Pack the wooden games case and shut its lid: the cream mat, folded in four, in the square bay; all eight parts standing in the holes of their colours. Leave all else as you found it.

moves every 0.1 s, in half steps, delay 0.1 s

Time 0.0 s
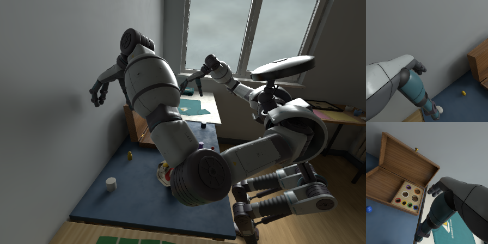C526 R522590549501600500403501522119t521486652i530630654m506630655e620590614 L436565409500600500597501477119t522514652i530370654m506370654e514576324

hold
R500496500 L500496500
R500484500e494496497 L503484500e493506513
R501470499e493488496 L503468500e490504521
R501458499e494474494 L501456501e490490524
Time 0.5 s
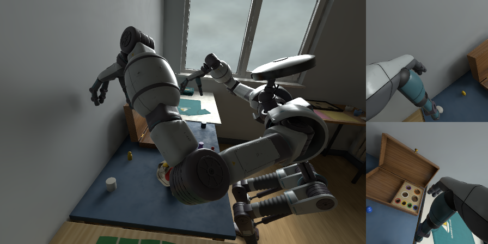C526 R522588549500600500402500522119t521486652i530630654m506630655e619590613 L436562409499600501597501477119t522514652i530370654m506370654e513576325

R503452500e496466496 L500450500e494478522
R500442500e490462496 L501440501499500501500e491470525
R500440500501500501500e487462495 L500440500e492470524
R500450500e493466496 L500452500e495472518
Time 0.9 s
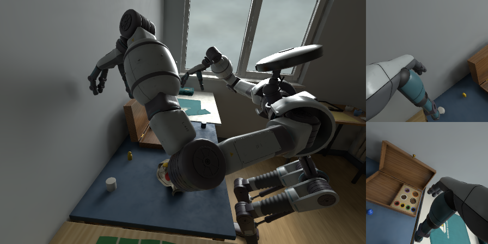C526 R522577549500600500402500522119t521486652i530630654m506630655e618584612 L437551409499600501597501477119t522514652i530370654m506370654e512572330

R500454500500500500500e496464496 L499456499500500500500e498470516
R500456500e499460496 L500456500e498466513
R500456500e499460496 L501454501e498466513
R500454500e497460497 L501454501e498466516
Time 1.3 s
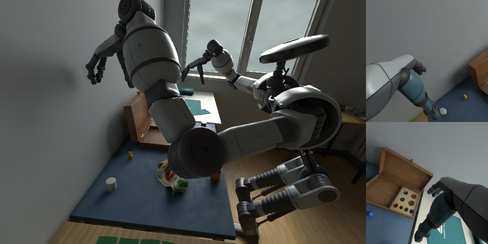C526 R522567549500600501402500522119t521486652i530630654m506630655e616576611 L436541409499600501597501477119t522514652i530370654m506370654e511565333

R500456500e499460496 L500456500e500466514
R499456501e500458497 L499456501e500466514
R499456501e500458497 L497458500e498466516
R500458500e500460497 L499458499e498470516
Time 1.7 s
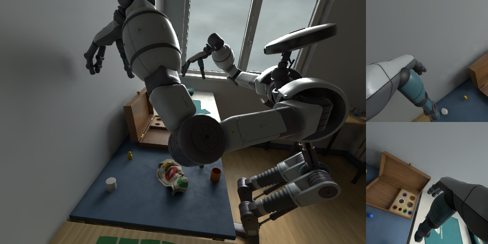C526 R522557549500600501402500522119t521486652i530630654m506630655e616567611 L436532409499600501597501477119t522514652i530370654m506370654e511558336

R500464500e502464496 L500466500e498476516
R499474499e509466497 L500474503e501480516
R497486500e509476497 L499488501499500499500e501492513
R500498500499500499500 L497502500e498506513
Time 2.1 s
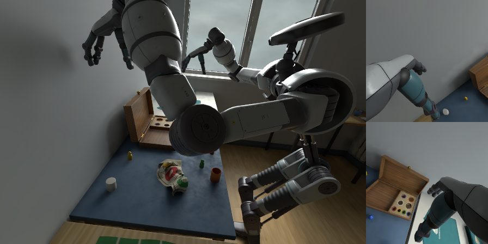C526 R522551549500600501402500522119t521486652i530630654m506630655e616560610 L436525409499600501597501477119t522514652i530370654m506370654e510553340

R500504500 L497506500e497510508
R499500501500500500500 Le499500501
R500496500
R501496499
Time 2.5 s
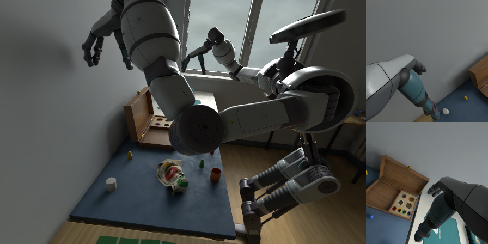C526 R522551549501600500402501522119t521486652i530630654m506630655e617559610 L436526409500600500597500477119t522514652i530370654m506370654e510554341

B498502502
B490507508
B479515517
B469523526
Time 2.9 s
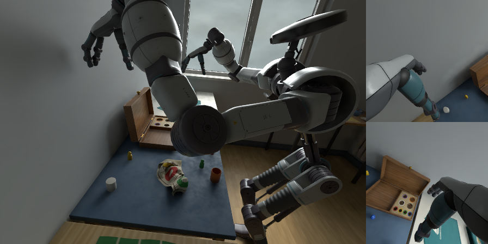C526 R521552544501600500402501520119t521486652i530630654m506630655e616559606 L438526403500600499598500479119t522514652i530370654m506370654e515554335

B462528531
B460530532
B463527530
B471522524
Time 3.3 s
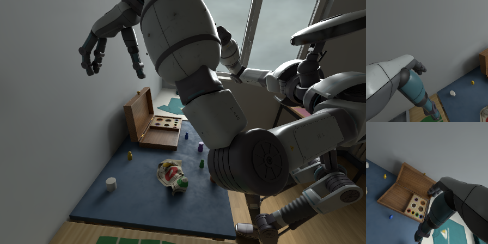C526 R527550515500600501401500511119t521486652i530630654m506630655e614559587 L458525366499600501599501488119t522514652i530370654m506370654e538554308

B482513515
hold
hold
hold
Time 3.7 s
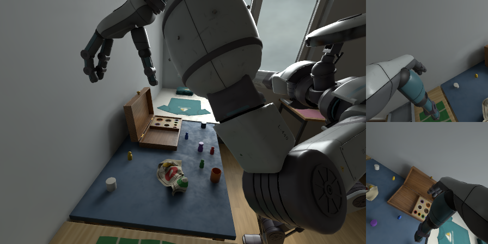C526 R529550508500600501400500508119t521486652i530630654m506630655e614559582 L464525357499600501600501491119t522514652i530370654m506370654e546554300

hold
hold
hold
hold
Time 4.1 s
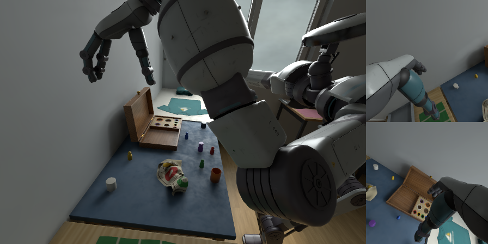C526 R528551509501600500400501509119t521486652i530630654m506630655e614559582 L462525359500600500600500491119t522514652i530370654m506370654e545554302

hold
hold
hold
hold
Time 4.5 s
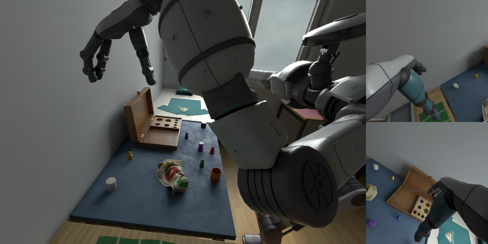C526 R528551509501600500400501509119t521486652i530630654m506630655e614559582 L462526359500600500600500491119t522514652i530370654m506370654e545554301

R501500499
R502506496496500498500
R500514492493502496500
R502520484489502494500e503504500
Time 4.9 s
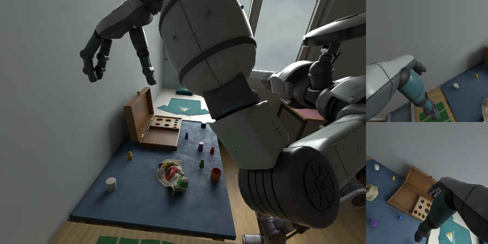C526 R529552508502600498400502509119t521486652i530630654m506630655e614559582 L463525359500600500600500491119t522514652i530370654m506370654e545554301

R503528477483502491500e511502503
R508534473479504487500e513504505
R511542468474508484500e515506505
R512548464469510482500e517510503
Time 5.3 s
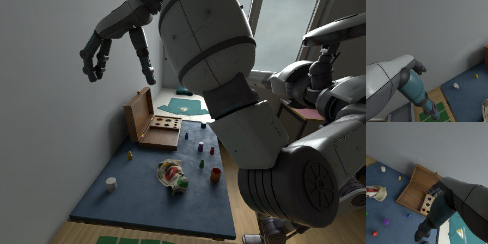C526 R530558503509599486401510511119t521486652i530630654m506630655e616560583 L463525359500600500600500491119t522514652i530370654m506370654e545553301

R515550458465512478500e522508506
R518552452460514472500e521508505
R523552448456518468500e524508505
R525550445454522463500e530508508
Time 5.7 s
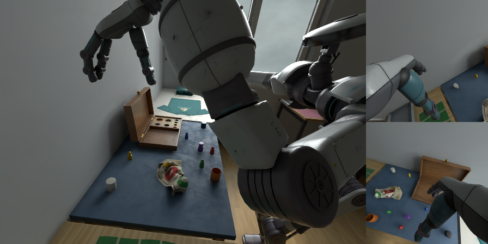C526 R534568492523589460406530514119t521486652i530630654m506630655e619562584 L463525359500600500600500491119t522514652i530370654m506370654e545554301

R528548446452528458500e532508508
R527542444447532453500e531508506
R524536444445536448500e531510506
R521522444443540443500e531504506
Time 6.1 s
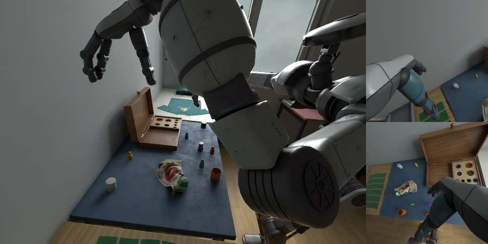C526 R541577477535554424427567515119t521486652i530630654m506630655e627564585 L463526359500600500600500491119t522514652i530370654m506370654e545554301

R517510445443542441500e530502505
R508496448442542439500e530506505
R497478448441542438500e524510505
R486462450438542438500e516508502
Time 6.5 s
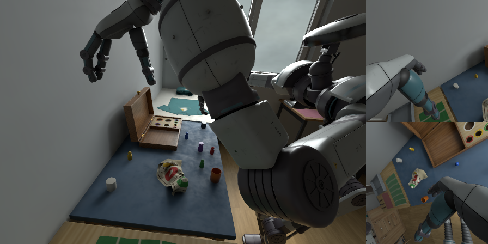C526 R542575467524511404460592501119t521486652i530630654m506630654e631565586 L463525359500600500600500491119t522514652i530370654m506370654e545553301

R474446456436542439500e511508500
R463434464436542439500e508510500
R454426472436540439500e501510499
R448426480436538439500e494512497
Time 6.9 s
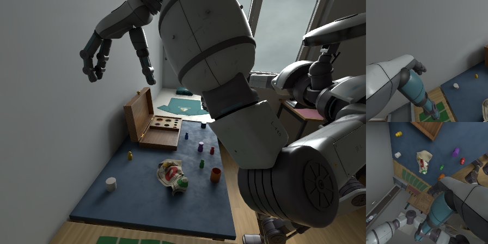C526 R535562458489465407497593465119t521486652i530630654m506630654e633567586 L462525359500600500600500491119t522514652i530370654m506370654e545553301

R441430493436538439500e494514497
R436444503438538435500e493516496
R435462513439536431500e493516496
R436484520442534428500e492516494
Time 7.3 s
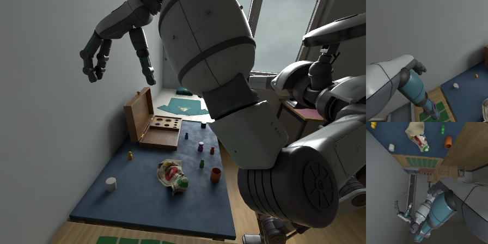C526 R518547459440445442521559422119t521486652i530630654m506630654e631570585 L462525359500600500600500491119t522514652i530370654m506370654e545553301

R441506523445534425500e492518494
R447528523448532422500e492518494 L500500500
R456550520451530420500e490520493
R468566516455528421500e490516493
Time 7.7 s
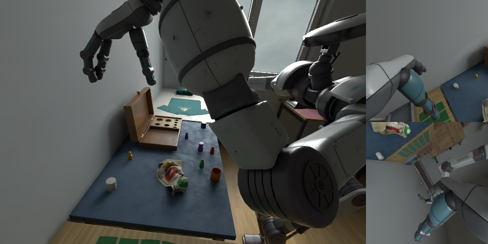C526 R506553465408471476521515403119t521486652i530630654m506630654e629573584 L463525359500600500600500491119t522514652i530370654m506370654e545554301

R480588514457528414500e492516494
R497596508461526416500e492516494
R514596500468522420500e490510496
R528600495472520424500e490508496
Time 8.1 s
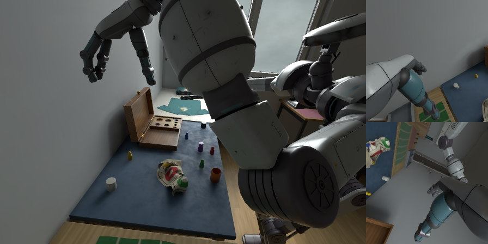C526 R504574468403525495500480402119t521486652i530630654m506630654e627577583 L462526359500600500600500491119t522514652i530370654m506370654e545554301

R541598491476518426500e492510494
R553594489481516427500e492512494
R564584486483514430500e492510494
R571578485487512435500e492510494
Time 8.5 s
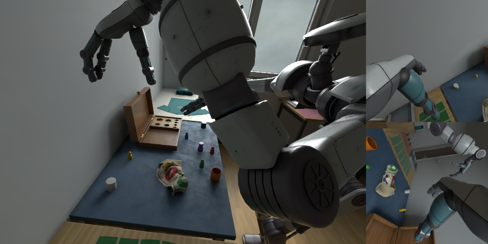C526 R516596466428569498475472407119t521486652i530630654m506630654e626579582 L463526359500600500600500491119t522514652i530370654m506370654e545554301

R574570485492512439500e492510494
R575560486494510442500e490508496
R577552488496508446500e492510494
R572542489498506452500
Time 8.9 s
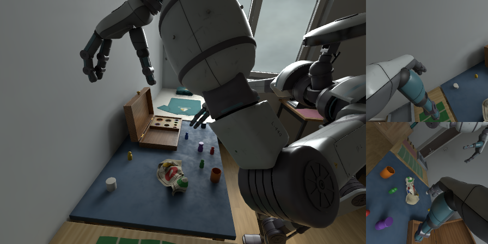C526 R533610463461592499458481411119t521486652i530630654m506630654e625581581 L463526359500600500600500491119t522514652i530370654m506370654e545554301

R568534490498506458500
R562526493500504462500
R555522494501502466500
R545514495502502473500
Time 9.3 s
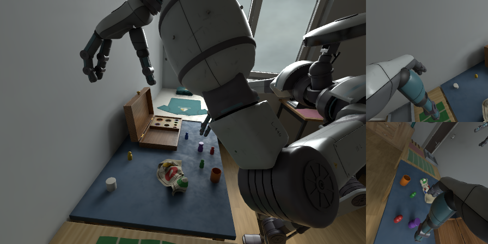C526 R548617461488599499451493413119t521486652i530630654m506630654e624582580 L463525359500600500600500491119t522514652i530370654m506370654e545554301

R537510498502502479500e497508497
R527506499502500484500e499508499
R518506499502500490500e499506499
hold
